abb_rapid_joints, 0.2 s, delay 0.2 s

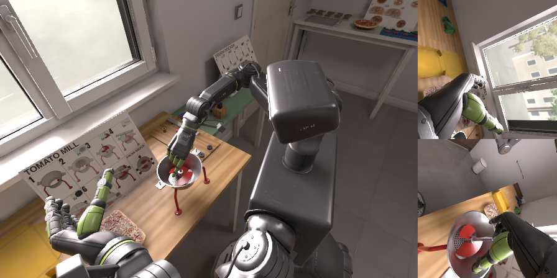R joints 99 47 -93 122 -85 49 154, 401 -50 181, 31 3 -95, -10 100 0, 71, tips 15 -12 123, 15 104 124, 6 44 74, -10 40 66, -21 39 59. L joints 47 61 26 136 79 -92 139, 366 293 508, 65 -76 10, -73 -58 37, 96, tips 15 12 123, 21 -106 124, 4 -106 125, -13 -107 122, -28 -104 102. Torso joints 417. Base. Camera 63 401 841, 31 -64 -70, -92 -40 -3
T_ROB_R: MoveAbsJ [99.1,46.9,-93.1,122.3,-84.7,49.0,154.2], vmax, fine, tool0;
T_ROB_R: g_MoveTo 70.7;
T_ROB_R: Set_thumb [14.7,-11.8,123.1];
T_ROB_R: Set_index [15.0,104.4,124.1];
T_ROB_R: Set_middle [6.4,43.5,74.2];
T_ROB_R: Set_ring [-9.9,40.4,65.8];
T_ROB_R: Set_little [-21.3,38.6,59.2];
T_ROB_L: MoveAbsJ [47.3,61.0,26.4,136.4,78.6,-92.1,139.5], vmax, fine, tool0;
T_ROB_L: g_MoveTo 96.0;
T_ROB_L: Set_thumb [15.0,12.0,123.1];
T_ROB_L: Set_index [21.1,-105.6,124.2];
T_ROB_L: Set_middle [4.0,-106.2,125.3];
T_ROB_L: Set_ring [-12.6,-106.9,121.5];
T_ROB_L: Set_little [-28.2,-104.4,102.2];
Set_torso [417.3];
Set_base [0.0,0.0,0.0];

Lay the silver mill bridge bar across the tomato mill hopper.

T_ROB_R: MoveAbsJ [101.8,48.1,-90.6,123.2,-80.8,51.9,154.2], vmax, fine, tool0;
T_ROB_R: g_MoveTo 48.7;
T_ROB_R: Set_thumb [14.8,4.5,124.4];
T_ROB_R: Set_index [15.0,90.5,125.5];
T_ROB_R: Set_middle [6.4,43.5,74.1];
T_ROB_R: Set_ring [-10.0,40.3,65.4];
T_ROB_R: Set_little [-20.9,38.7,58.9];
